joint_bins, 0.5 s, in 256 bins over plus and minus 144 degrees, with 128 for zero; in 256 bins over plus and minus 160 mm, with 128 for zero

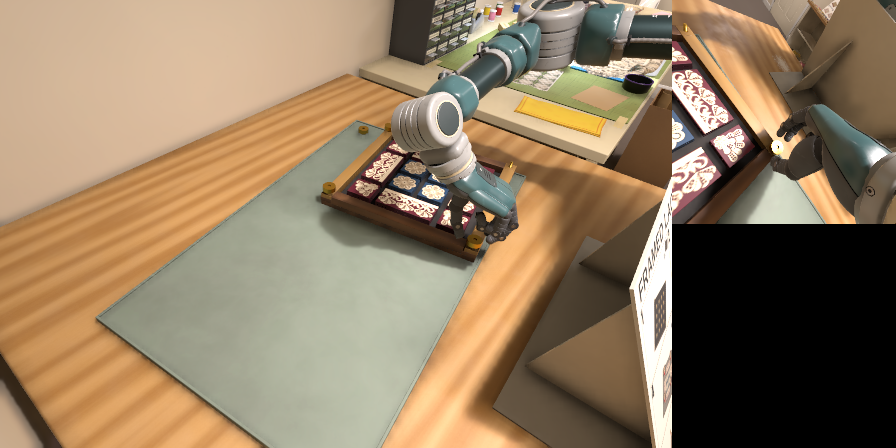R joints 81 18 -95 85 114 -104 -124, 419 -6 65, -4 0 -100, -97 -23 4, 32, tips 15 23 124, 24 70 126, 7 71 126, -10 40 66, -22 39 59. Torso joints 611. Base. Camera 477 551 522, 23 -71 -66, -94 -34 3

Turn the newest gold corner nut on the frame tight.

128 128 127 127 128 129 127 57 128 132 128 128 122 127 128 123 127 128 128 128 128 128 128 127 128 128 128
